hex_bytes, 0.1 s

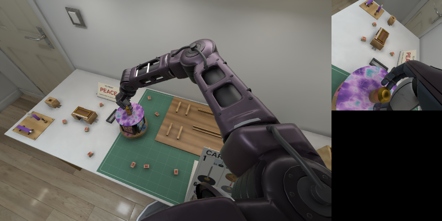R -179 557 419, 18 98 -12, -81 22 54, 32, tips 12 17 105, 20 62 106, 5 61 105, -8 34 53, -18 33 47. Base. Head -26 54. Camera 1548, 0 81 59, 100 0 0

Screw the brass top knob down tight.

8027FC80480378D5F39BA8008008008008008008008008008017FC80E7FB7FD80C800800800800800
